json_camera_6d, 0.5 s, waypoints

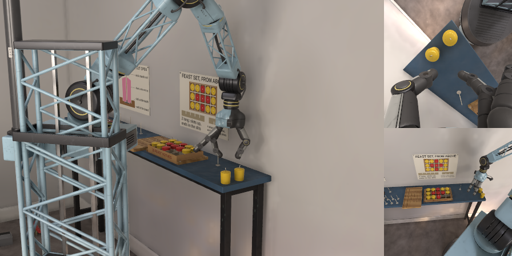R 143 96 1952, -3 97 22, -98 -7 16, 46, tips 0 -36 176, 30 124 157, 0 34 178, -30 122 159. Camera 609, 0 -98 -22
{"arm": {"position": [0.143, 0.096, 1.952], "rotation": [-0.174, 0.212, -0.962, -0.984, -0.068, 0.164], "gripper": 0.046, "thumb": [0.000, -0.036, 0.176], "index": [0.030, 0.124, 0.157], "middle": [0.000, 0.034, 0.178], "ring": [-0.030, 0.122, 0.159]}}

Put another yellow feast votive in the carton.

{"arm": {"position": [0.181, 0.105, 1.911], "rotation": [-0.175, 0.206, -0.963, -0.984, -0.060, 0.166], "gripper": 0.046, "thumb": [0.000, -0.036, 0.176], "index": [0.030, 0.124, 0.157], "middle": [0.000, 0.034, 0.178], "ring": [-0.030, 0.126, 0.156]}}
